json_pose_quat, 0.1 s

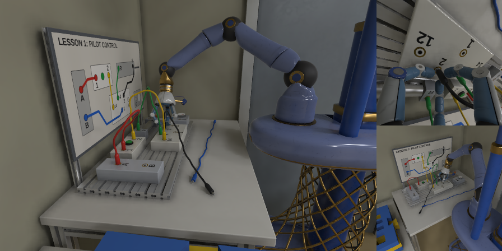R 592 -22 76, 0 37 -93, 2 93 37, 21, tips 0 -18 132, 16 10 133, -16 9 133. Base. Camera 375 848 378, 12 -94 -32, -99 -12 -1
{"arm": {"position": [0.592, -0.022, 0.076], "rotation": [0.002, -0.010, -0.982, -0.187], "gripper": 0.021, "thumb": [0.000, -0.018, 0.132], "index": [0.016, 0.010, 0.133], "middle": [-0.016, 0.009, 0.133]}, "base": [0.000, 0.000, 0.000]}

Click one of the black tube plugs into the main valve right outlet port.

{"arm": {"gripper": 0.022, "thumb": [0.000, -0.019, 0.132], "middle": [-0.017, 0.010, 0.133]}}
